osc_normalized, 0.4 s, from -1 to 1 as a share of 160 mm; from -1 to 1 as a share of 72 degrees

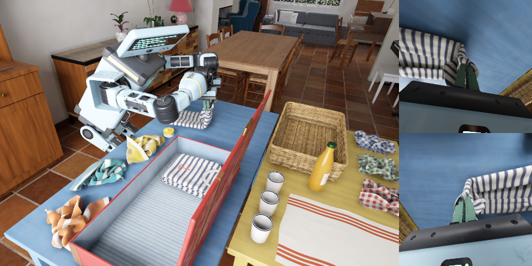R 528 -70 124, 13 10 -99, -99 0 -13, 3. L 534 67 124, 14 -10 -98, 99 1 14, 4. Base. Camera 700 -1263 740, -14 83 -54, 98 20 4

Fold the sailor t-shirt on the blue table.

[0.000, 0.000, 0.000, 0.000, 0.000, 0.000, 0.89, 0.000, 0.000, 0.000, 0.000, 0.000, 0.000, 0.88, -0.126, 0.000, 0.000]
